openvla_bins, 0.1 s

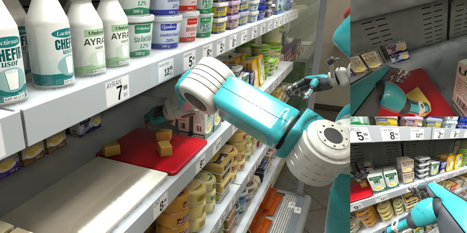R 327 -60 999, -78 63 -5, -31 -31 90, 63, tips 10 -8 81, 14 69 82, 3 70 83, -8 70 80, -19 69 68. L -37 15 1015, 9 49 87, 96 20 -21, 54, tips 10 1 82, 14 -63 83, 3 -63 82, -8 -63 80, -18 -61 71. Camera 421, 0 -94 -34

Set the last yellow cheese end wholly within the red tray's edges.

128 134 130 128 128 128 255 128 128 128 128 128 128 128 128 128 128 128 128 128 128 128 128 128 128 128 128 128 220 128 128 128 128 128 128 128 128 128 128 128 128 128 128 128
